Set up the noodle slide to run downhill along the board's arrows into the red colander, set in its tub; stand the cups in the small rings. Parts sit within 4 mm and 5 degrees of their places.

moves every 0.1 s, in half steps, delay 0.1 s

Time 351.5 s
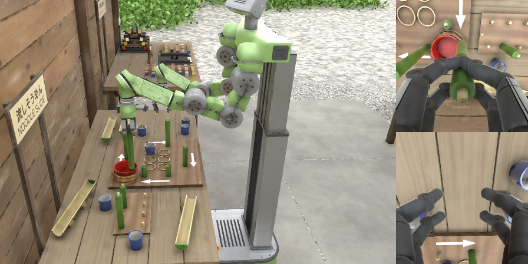C528 R450735770500600500600500508051t519467647i518534646m482534646r482466647e515686732 L426694618500600500508500400000t520502645i518493645m482495644r482505645e500653617

L508492614
L504494615
L495498615e477494551
Re498494501 L482498614e463496555
L467502608
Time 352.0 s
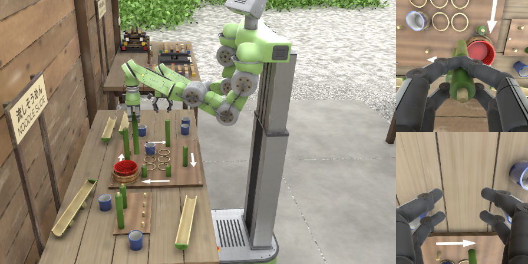C528 R449735770500600500600500508051t519467647i518534646m482534646r482466647e515686732 L426693648501600500508499400000t520502645i518493645m482495644r482505645e499650630

L456506601
L453516592
Re498498501 L453520580e448494550
L461528559
L472538538
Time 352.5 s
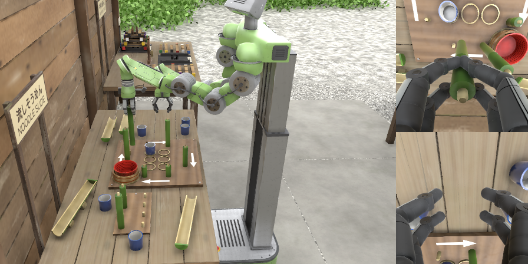C528 R449735771500600500600500508051t519467647i518534646m482534646r482466647e516685732 L415696674502600499508499400000t520502645i518493645m482495644r482505645e485645645

L485542518
L496542505
L501526497
hold
hold
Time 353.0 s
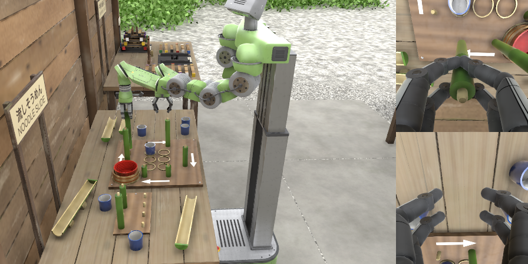C528 R449735770500600500600500508051t519467647i518534646m482534646r482466647e516685732 L411706680501600500508500400000t520502645i518493645m482495644r482505645e482648648

hold
hold
L504498495
hold
L504498495
hold
